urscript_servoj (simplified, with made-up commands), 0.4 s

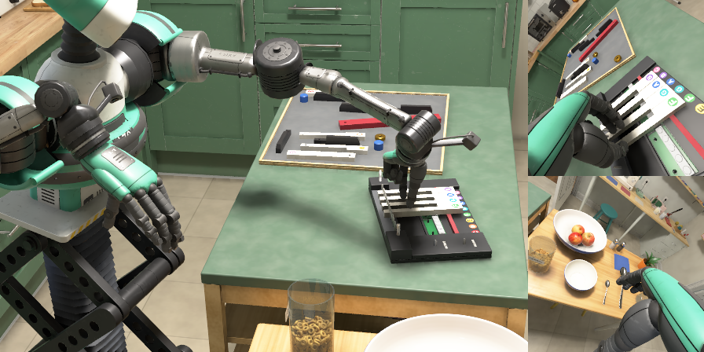R joints 91 95 -51 130 -90 83 -145, 403 -332 269, 0 0 -100, 100 1 0, 96, tips 15 -12 123, 21 106 124, 4 106 125, -13 107 122, -28 104 102. L joints 100 12 -112 34 85 -109 134, 612 268 61, -6 0 -100, 45 -89 -2, 17, tips 15 -30 124, 23 -62 125, 6 -63 126, -10 -41 63, -21 -40 57. Torso joints 229. Base. Camera 1086 -1215 915, -42 78 -46, 89 45 -4
right: servoj([1.5804, 1.6649, -0.8900, 2.2636, -1.5786, 1.4463, -2.5240])
right: rq_move(0)
right: set_thumb([0.015, -0.012, 0.123])
right: set_index([0.021, 0.106, 0.124])
right: set_middle([0.004, 0.106, 0.125])
right: set_ring([-0.013, 0.107, 0.122])
right: set_little([-0.028, 0.104, 0.102])
left: servoj([1.7452, 0.2042, -1.9538, 0.5902, 1.4753, -1.9104, 2.3356])
left: rq_move(209)
left: set_thumb([0.015, -0.030, 0.124])
left: set_index([0.023, -0.062, 0.125])
left: set_middle([0.006, -0.063, 0.126])
left: set_ring([-0.010, -0.041, 0.063])
left: set_little([-0.021, -0.040, 0.057])
set_torso([0.229])
set_base([0.000, 0.000, 0.0000])

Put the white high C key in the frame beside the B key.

right: servoj([1.5791, 1.6669, -0.8917, 2.2648, -1.5792, 1.4435, -2.5241])
left: servoj([1.9260, 0.5252, -2.0076, 1.2261, 1.3811, -1.8055, 2.2532])
left: rq_move(172)
left: set_thumb([0.015, -0.024, 0.124])
left: set_index([0.023, -0.070, 0.125])
left: set_middle([0.006, -0.070, 0.126])
left: set_ring([-0.010, -0.041, 0.065])
left: set_little([-0.021, -0.039, 0.059])
set_base([0.000, 0.000, 0.0001])
